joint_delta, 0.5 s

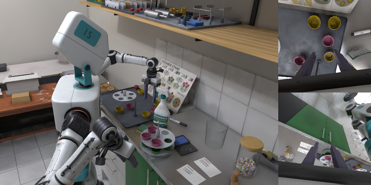R joints 135 114 -88 131 120 -105 -17, 263 -369 212, 34 37 -86, -73 68 0, 44. L joints 116 58 -111 95 106 -91 -107, 465 337 117, -4 -3 -100, 63 -78 0, 65. Torso joints 385. Base. Camera 197 -1117 878, 12 89 -43, 99 -12 2

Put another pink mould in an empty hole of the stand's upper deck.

L449460492443464554517500
